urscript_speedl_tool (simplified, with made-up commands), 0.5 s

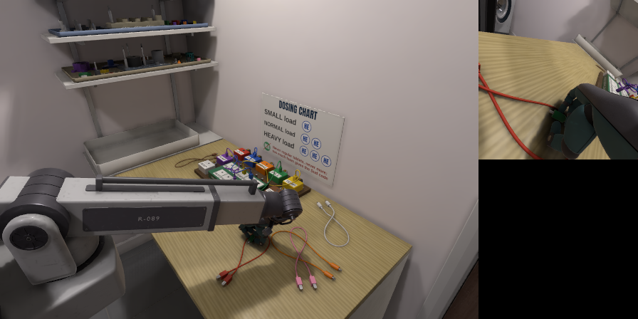R 28 695 659, -3 100 -3, -78 -1 62, 5, tips 18 31 104, 18 65 105, 6 37 87, -8 31 78, -18 32 70. Base. Camera 693, -1 49 87, 100 3 0

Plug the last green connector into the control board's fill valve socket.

speedl(in_tool([0.000, -0.001, 0.001, 0.00, 0.00, 0.00]), a=5)
rq_move(255)
set_thumb([0.000, 0.010, 0.000])
set_index([0.002, -0.009, -0.001])
set_middle([0.000, 0.000, 0.000])
set_ring([0.000, 0.000, 0.000])
set_little([0.000, 0.000, 0.000])
set_base([0.000, 0.000, 0.000])
